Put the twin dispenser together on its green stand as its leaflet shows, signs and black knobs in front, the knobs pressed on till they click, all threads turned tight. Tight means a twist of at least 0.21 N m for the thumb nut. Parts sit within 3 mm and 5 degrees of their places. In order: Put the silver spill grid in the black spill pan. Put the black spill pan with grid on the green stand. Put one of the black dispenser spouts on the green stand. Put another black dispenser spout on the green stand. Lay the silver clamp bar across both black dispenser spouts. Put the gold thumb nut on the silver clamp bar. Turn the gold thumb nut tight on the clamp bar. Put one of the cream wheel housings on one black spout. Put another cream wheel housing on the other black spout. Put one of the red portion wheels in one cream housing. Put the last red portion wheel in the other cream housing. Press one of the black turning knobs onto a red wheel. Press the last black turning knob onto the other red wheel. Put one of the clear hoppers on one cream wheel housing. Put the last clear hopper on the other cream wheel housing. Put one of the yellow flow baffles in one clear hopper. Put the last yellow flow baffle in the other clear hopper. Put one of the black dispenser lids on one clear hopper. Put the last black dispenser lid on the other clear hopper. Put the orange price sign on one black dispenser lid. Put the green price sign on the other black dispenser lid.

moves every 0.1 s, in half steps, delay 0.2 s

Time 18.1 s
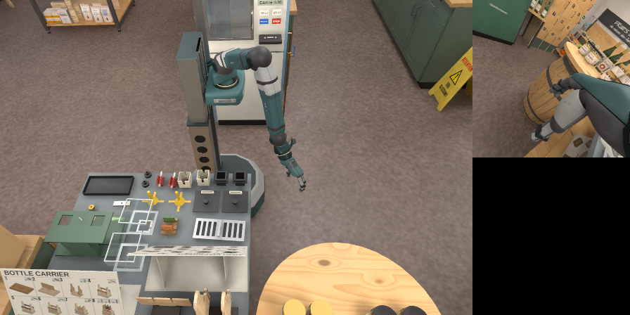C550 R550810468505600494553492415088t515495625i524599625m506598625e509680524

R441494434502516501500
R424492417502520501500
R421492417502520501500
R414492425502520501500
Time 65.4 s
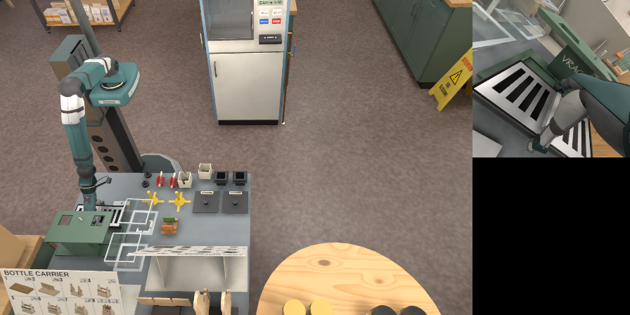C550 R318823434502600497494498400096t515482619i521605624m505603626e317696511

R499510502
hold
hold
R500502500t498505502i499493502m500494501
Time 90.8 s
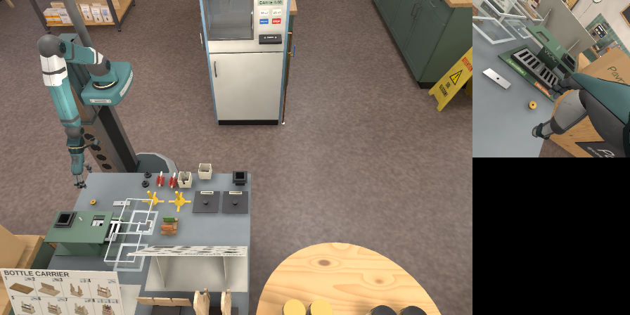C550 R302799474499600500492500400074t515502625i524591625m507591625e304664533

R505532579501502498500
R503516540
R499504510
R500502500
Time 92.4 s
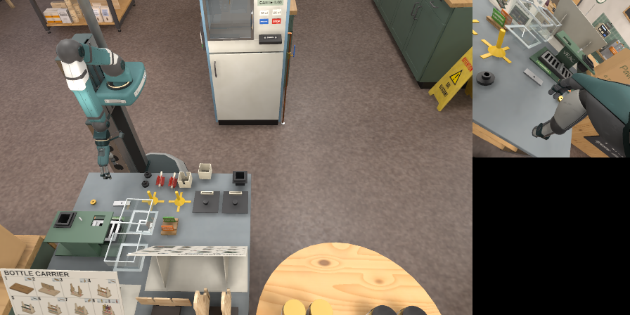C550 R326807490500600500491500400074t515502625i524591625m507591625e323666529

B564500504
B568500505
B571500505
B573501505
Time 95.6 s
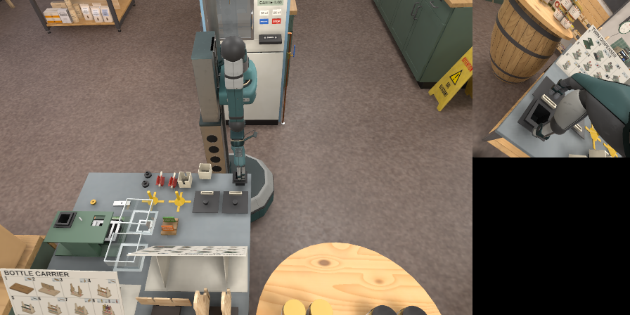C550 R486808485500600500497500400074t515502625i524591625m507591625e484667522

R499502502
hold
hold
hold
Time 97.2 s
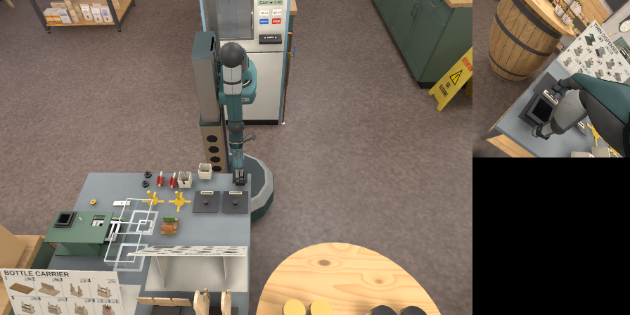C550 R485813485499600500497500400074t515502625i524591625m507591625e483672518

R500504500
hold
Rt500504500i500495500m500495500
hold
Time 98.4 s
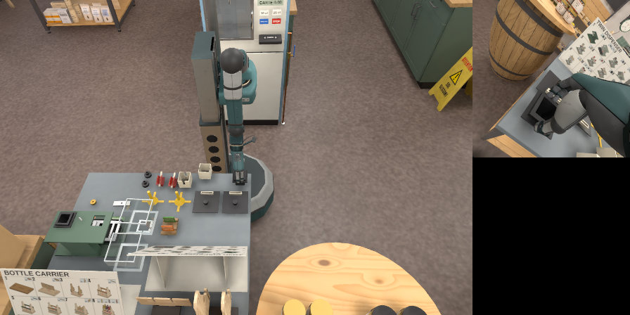C550 R485816485499600500497500400056t515509625i524580626m507580625e483676516

Rt500513499i499495499m500495498
Rt501523497i499491498m499491497
Rt501525496i499489498m499489497
Rt502526496i499487498m500487497
Rm500487497
hold
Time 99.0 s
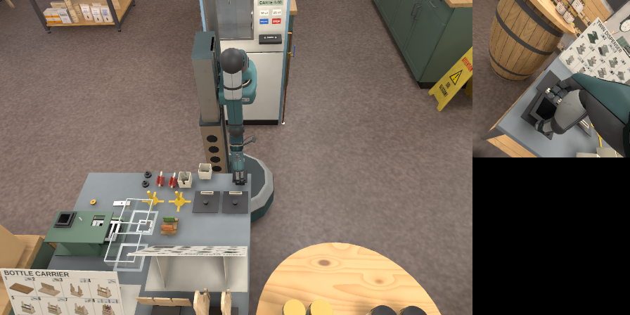C550 R485816485499600500497500400052t515511624i524578625m507578625e483676516

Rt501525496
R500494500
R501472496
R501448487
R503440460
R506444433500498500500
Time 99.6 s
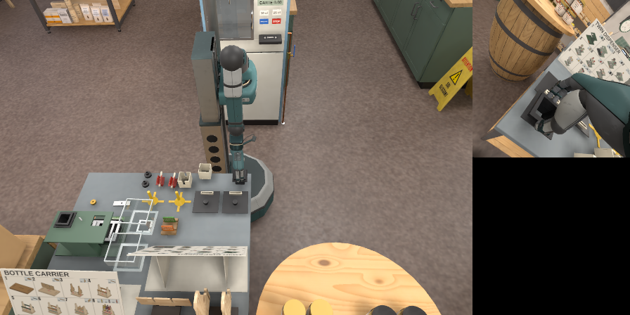C550 R485813484499600500497500400052t515511624i524578625m507578625e483674517

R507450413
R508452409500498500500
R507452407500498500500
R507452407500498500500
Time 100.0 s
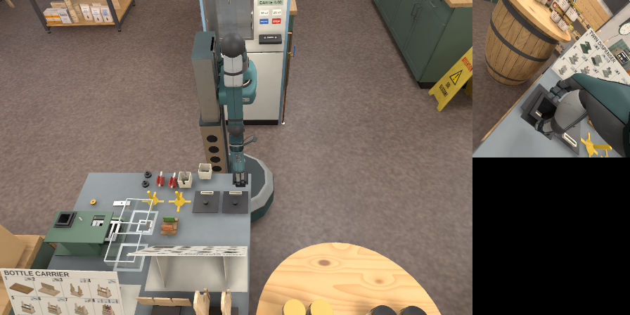C550 R486802470499600500498500400052t515511624i524578625m507578625e484665524

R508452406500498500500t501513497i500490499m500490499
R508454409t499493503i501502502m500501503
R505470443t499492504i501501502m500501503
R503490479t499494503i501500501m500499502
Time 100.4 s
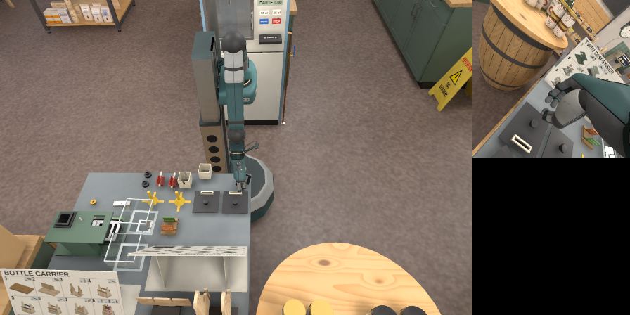C550 R488792451499600501500501400009t517538620i523562623m506562622e485664525

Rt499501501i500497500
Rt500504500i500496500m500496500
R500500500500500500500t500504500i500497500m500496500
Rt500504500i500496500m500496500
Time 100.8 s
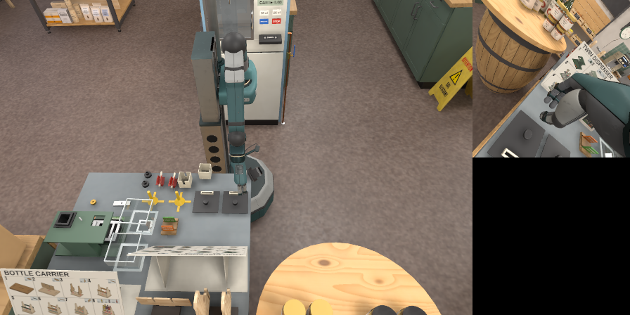C550 R488789446499600500500500400016t515531624i524563625m506562625e485665525

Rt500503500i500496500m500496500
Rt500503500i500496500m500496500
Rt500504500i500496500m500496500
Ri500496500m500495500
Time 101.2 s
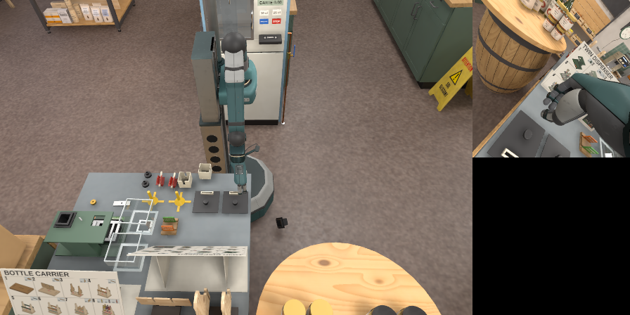C550 R488789445499600501500501400007t515535624i524558625m506557625e485665525

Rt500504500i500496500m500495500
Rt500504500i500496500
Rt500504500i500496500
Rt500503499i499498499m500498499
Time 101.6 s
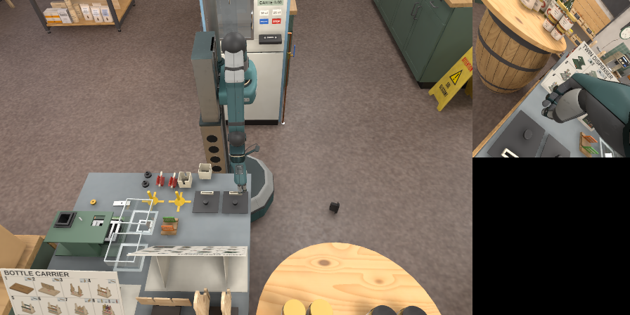C550 R488789446499600501500500400000t516540624i524554625m506551625e485665525

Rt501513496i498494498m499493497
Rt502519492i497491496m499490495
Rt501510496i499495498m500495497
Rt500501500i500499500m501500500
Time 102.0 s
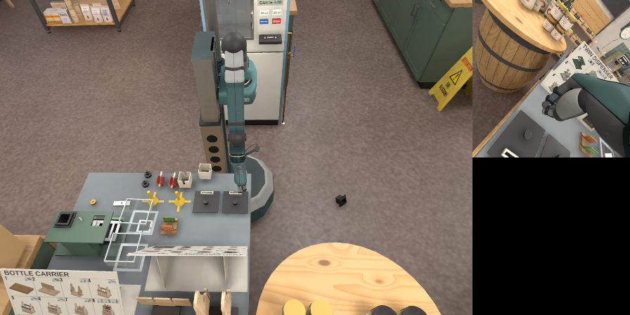C550 R488789446499600501500501400000t516543624i523551625m506549625e485665525

Rt500501500
R505500507503498500500t499500499i501500500m499501500
R524502537511496499500t499490501i502510502m500512502
R543506570518492500500t499472502i502527502m500529503
R554506584523488501500t499462500i500534500m500537500
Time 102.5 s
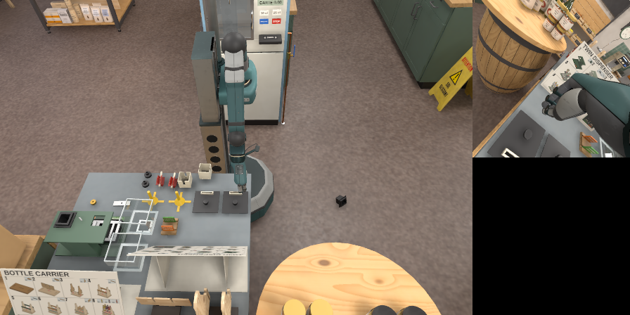C550 R488789446499600501500501400000t516542624i524552626m506550625e485664525

R555506586526486501500t500470499i499523499
R555506586526486501500i498516498m500515498
R555508586526486501500t500494499m500506499
R557508587524486503500
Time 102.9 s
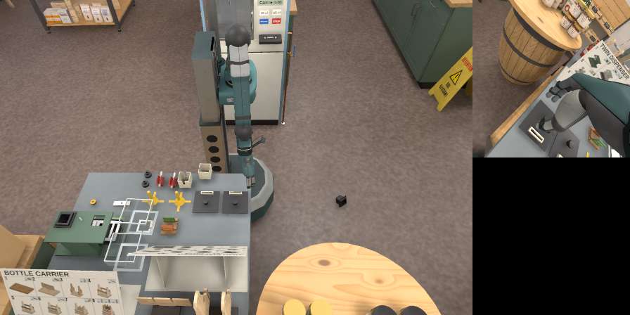C550 R498791462498599516508516402061t515508625i525583627m506585626e490660529

R558506586524484503500
R558508586526482504500
R559508587524480506500
R561508585524478506500
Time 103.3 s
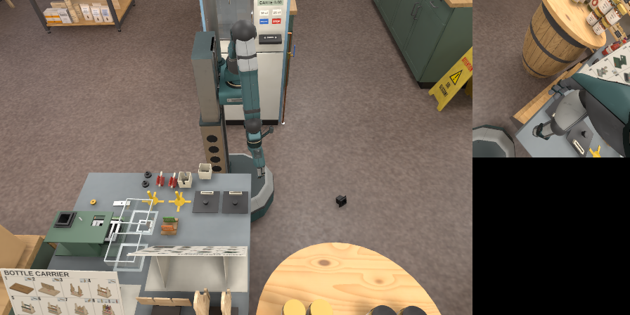C550 R508792480494595531517532407074t515502624i524591626m506591625e495657534

R562508587525478508500
R559508587525476508500
R555508580522478509500
R533504550513486506500
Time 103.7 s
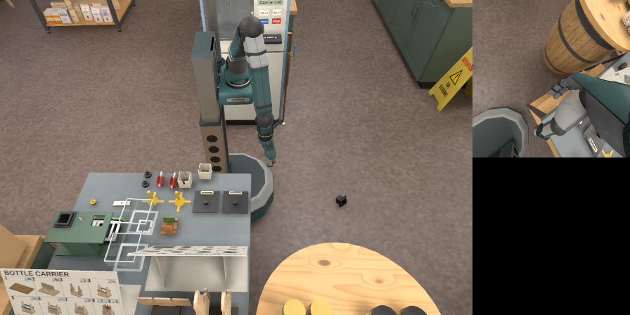C550 R520793498484588545529548417074t515502624i524591626m506591625e503656537

R513502519
hold
R501500498
hold
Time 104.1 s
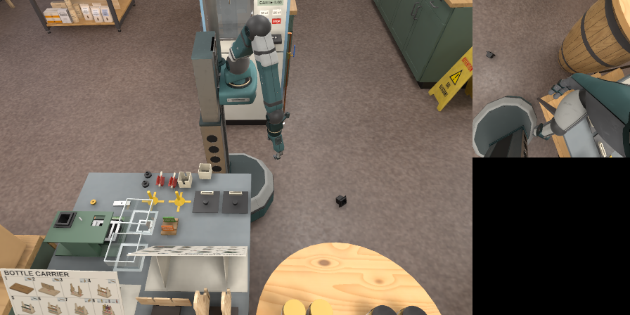C550 R526794510475582552535557426074t515502624i524591626m506591625e508656539

hold
hold
hold
B505500504
B512500511
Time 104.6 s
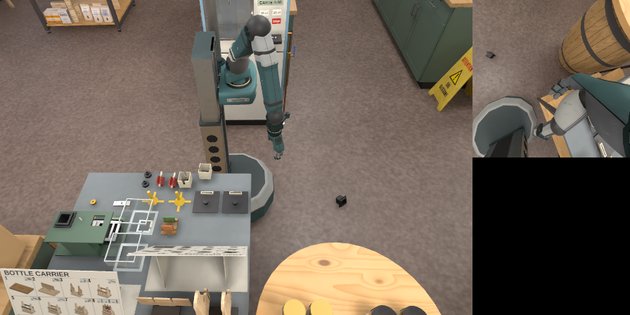C550 R526794510476582552535557426074t515502624i524591626m506591625e508656539

B520500520
B528501529
B536501537
B544502543
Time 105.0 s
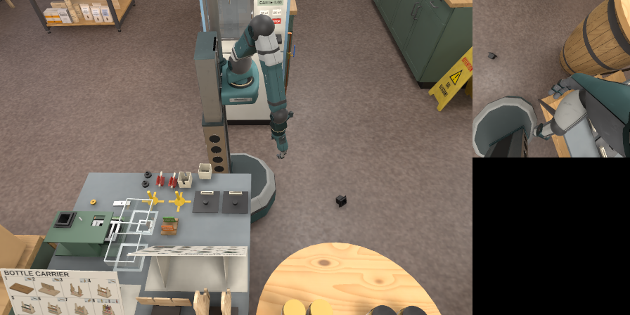C550 R533794511474582551537557427074t515502624i524591626m506591625e514656540

B550502548
B556503554
R502500501 B561503559
B566504563
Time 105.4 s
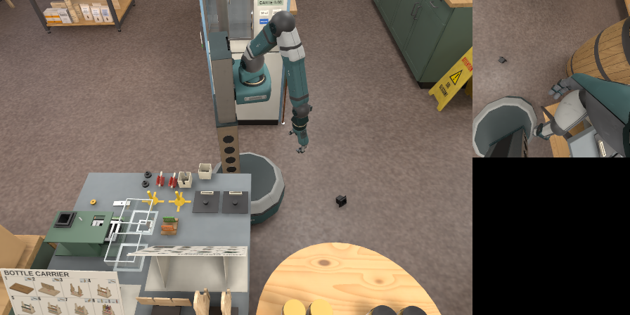C550 R558794520468582548545557432074t515502624i524591626m506591625e536656546

B570504567
B573505570
R500500503 B574505571
B575505572
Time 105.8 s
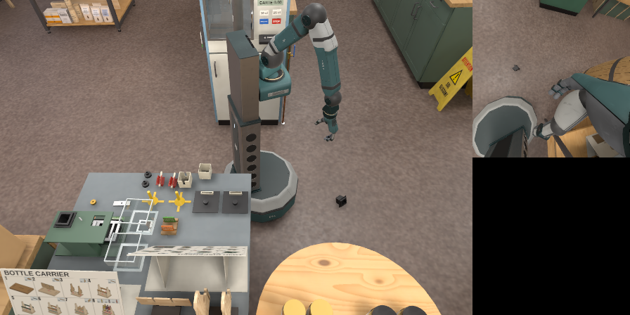C550 R596794539460582541557557441074t515502624i524591626m506591625e569656561

B575505571
B574505571
B572505569
B569504565
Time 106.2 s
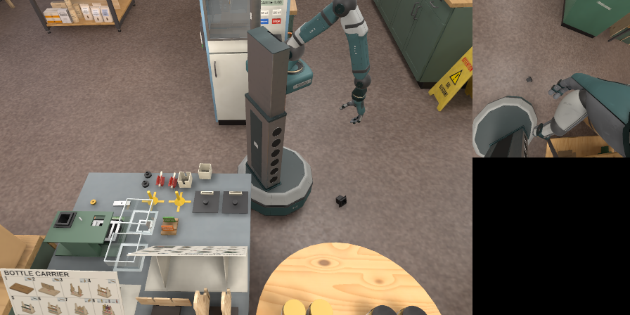C550 R634794569452582532568557454074t515502624i524591626m506591625e603656585

B565504561
B560504558
B555503553
B549503546
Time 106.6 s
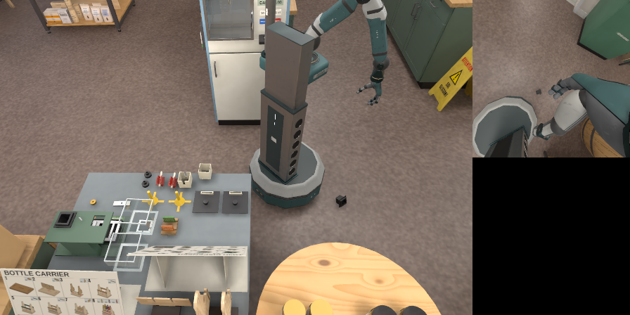C550 R663794603447582522575557468074t515502624i524591626m506591625e630656612

B542502540
B535502533
B527501524
R500500497 B519501517
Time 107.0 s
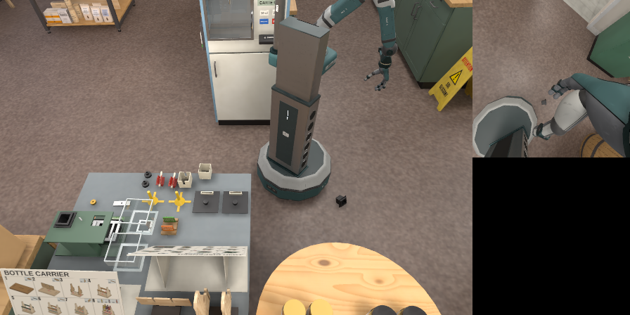C550 R680794631444582514579557479074t515502624i524591626m506591625e646656636

B511501510
B505501503
R498498499 B505501496
B509501489
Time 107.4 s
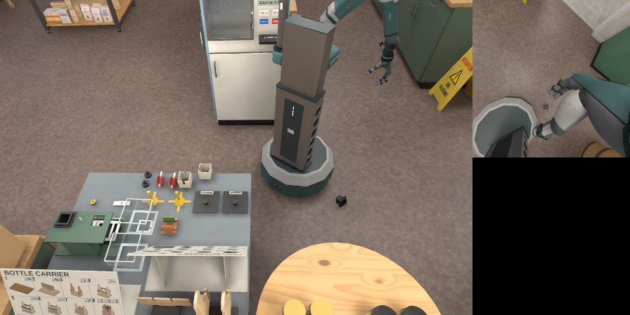C550 R686794643444582512580557483074t515502624i524591626m506591625e651656646

B516501480
R502502501 B522500470
B529500460
R501500498 B534499452
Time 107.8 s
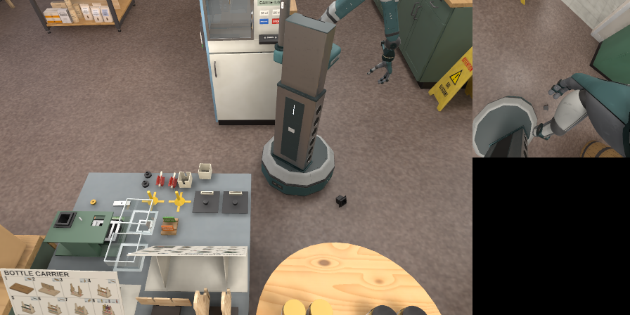C550 R688794643444582513580557482074t515502624i524591626m506591625e653656647

B539498445
B544498438
B549497433
R500500500 B554496427
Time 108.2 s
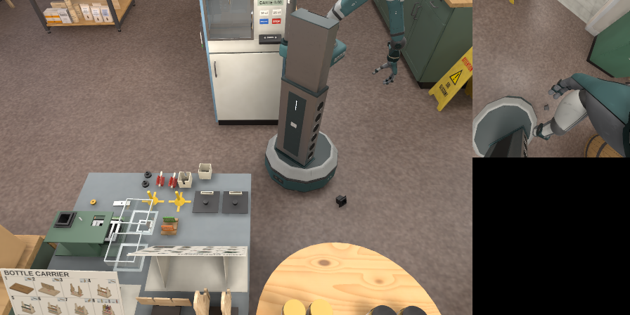C550 R695794642446582519577557472074t515502624i524591626m506591625e662656650

B558495422
B561495420
B563494417
B565494415
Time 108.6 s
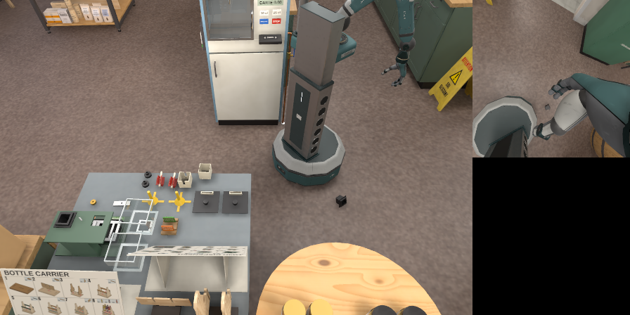C550 R707794638451582529571557458074t515502624i524591626m506591625e676656652

R500500497 B568494414
B570493413
B570493412
B571493412
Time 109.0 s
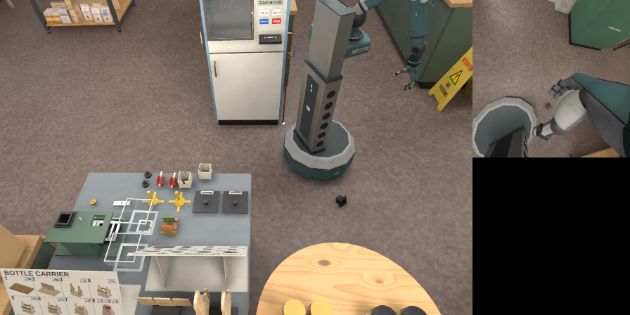C550 R721794629459582540558557443074t515502624i524591626m506591625e694656651

B571493414
B570493415
B568494418
B566494420
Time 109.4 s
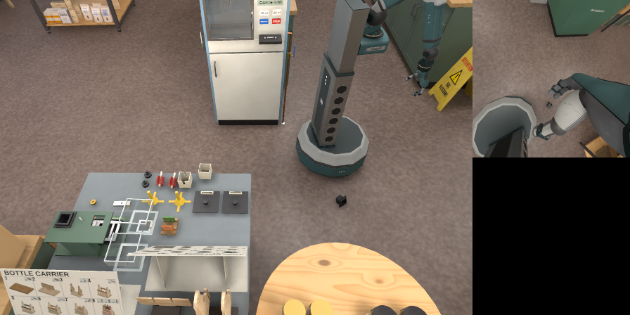C550 R733794617471582549542557429074t515502624i524591626m506591625e712656645

B564494421
B561495425
R500500500 B559495430
B554496434
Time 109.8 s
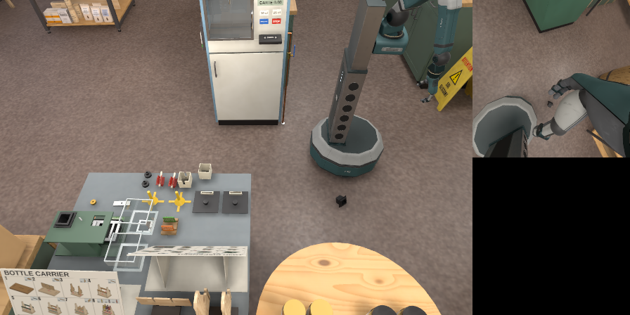C550 R741794603484582555523557421074t515502624i524591626m506591625e728656635

B551496438
B546496444
B541497450
R500500500 B535497459
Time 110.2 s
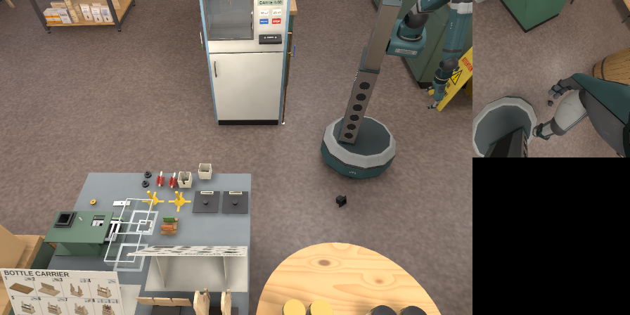C550 R746794590495582557507557418074t515502624i524591626m506591625e739656624

B530498467
R500500500 B525498475
B519499483
B513499488
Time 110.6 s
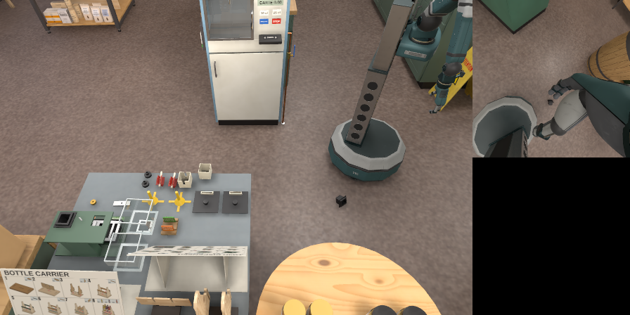C550 R747794581503582557495557418074t515502624i524591626m506591625e745656616

R500500503 B507499494
hold
hold
hold
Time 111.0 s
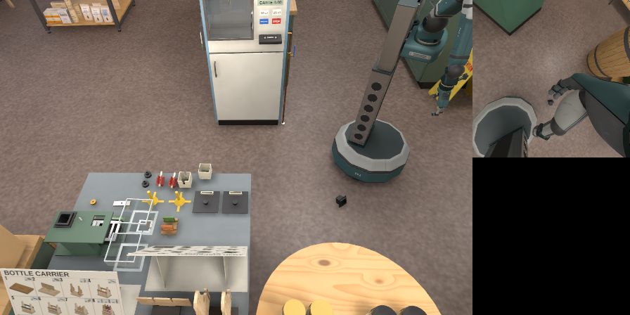C550 R748794577506582557492557418074t515502624i524591626m506591625e748656612

hold
hold
hold
hold
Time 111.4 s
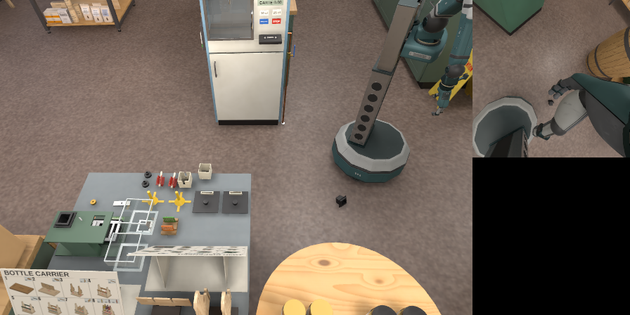C550 R749794578505582557492557418074t515502624i524591626m506591625e748656612

hold
hold
R500502500 B500500500
R500506500
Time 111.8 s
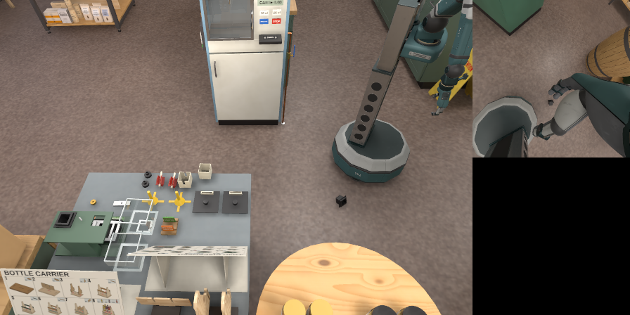C550 R748794578506582557492557418074t515502624i524591626m506591625e748656612

R500512500e500512500
R500520500e500520503
R500526500e500528506
R500532500e500532503
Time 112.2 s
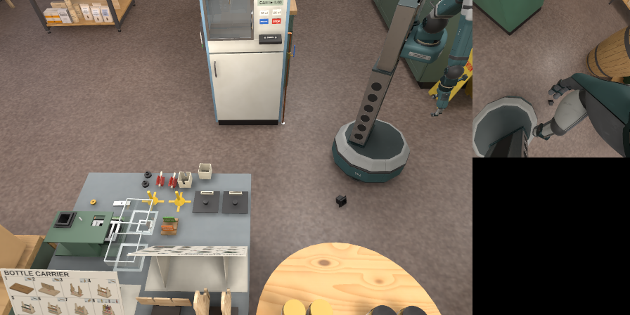C550 R748796578506582557492557418074t515502624i524591626m506591625e748657611

R500538500e500538500
R500544500e500544497
R500550500e500548494
R500552500e500548494
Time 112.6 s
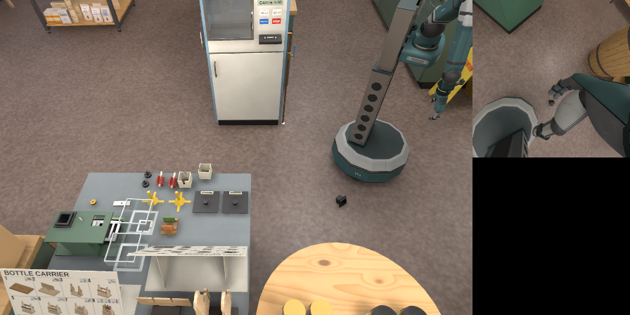C550 R748803578506582557492557418074t515502624i524591626m506591625e748664612

R500548500e500546497
R500546500e500544500
R500544500e500544500
R500542500e500544500
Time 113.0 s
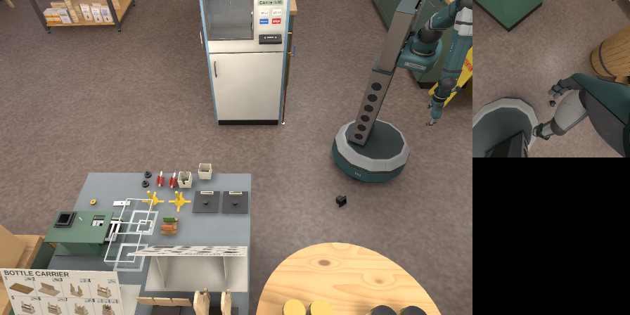C550 R748814578506582557492557418074t515502624i524591626m506591625e748674611

R500542500e500542500
R500544500e500544500
R500546500e500546500
R500546500e500546500
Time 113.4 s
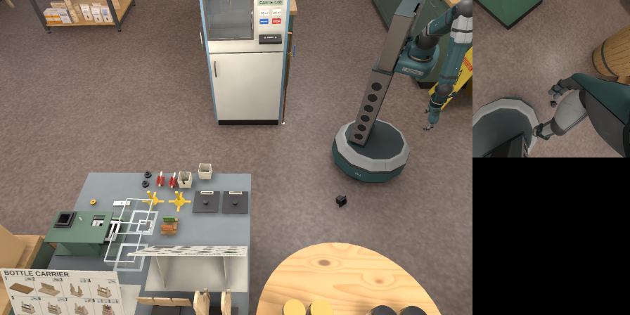C550 R748823578506582557492557418074t515502624i524591626m506591625e748683611

R500544500e500544500
R500542500e500542503
R500544500e502544501
R502544501e502544501
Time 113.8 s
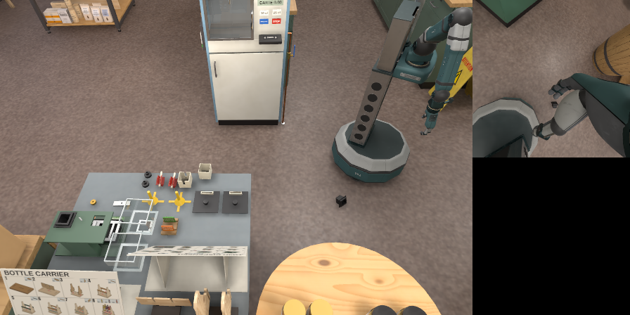C550 R748831578506582557492557418074t515502624i524591626m506591625e748693611

R500546500e500544500
R500544500e500544500
R500542500e500542500
R500540500e500542500
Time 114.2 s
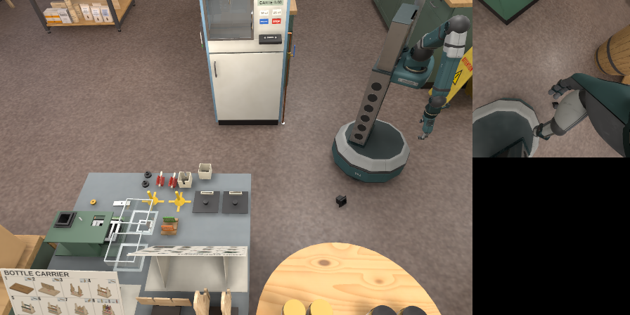C550 R748842578506582557492557418074t515502624i524591626m506591625e748702611

R500540500e500542500
R500542500e500542500
R500542500e500542500
R500544500e500544500
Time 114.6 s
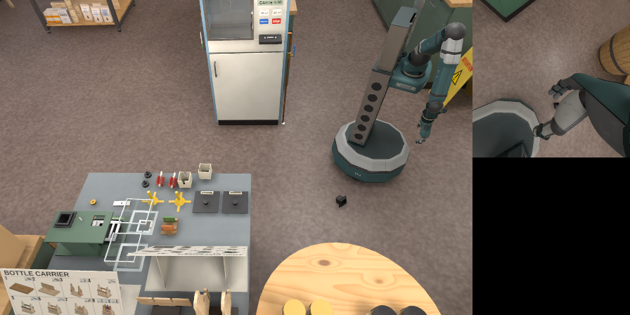C550 R748850578506582557492557418074t515502624i524591626m506591625e748711611

R500544500e500544500
R500544500e500544500
R500542500e499542502
R500542500e500544500
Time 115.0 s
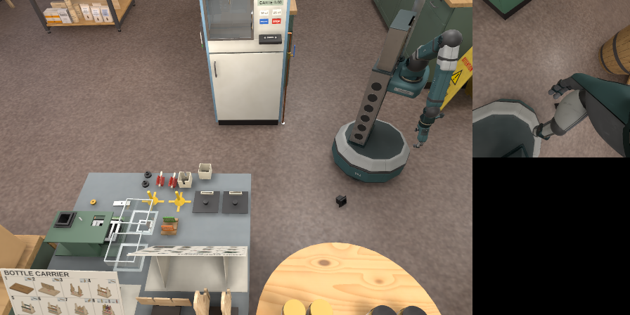C550 R748859578506582557492557418074t515502624i524591626m506591625e748720611

R500544500e500544500
R500544500e500544500
R500542500e500544500
R500542500e500542500
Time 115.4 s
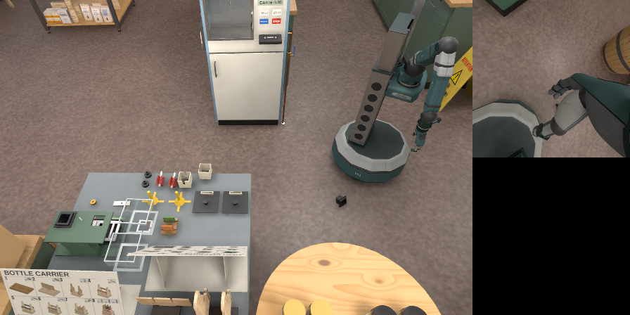C550 R748868578506582557492557418074t515502624i524591626m506591625e748729611

R500544500e500542500
R500544500e500544500
R500544500e500544500
R500544500e500544500
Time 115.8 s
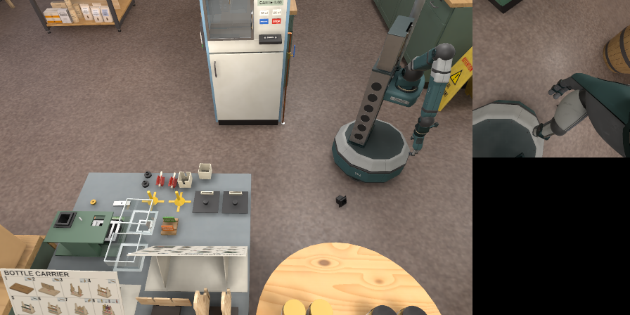C550 R748877578506582557492557418074t515502624i524591626m506591625e748737611

R500542500e500544500
R500542500e500542500
R500540500e500540503
R500536500e500538506
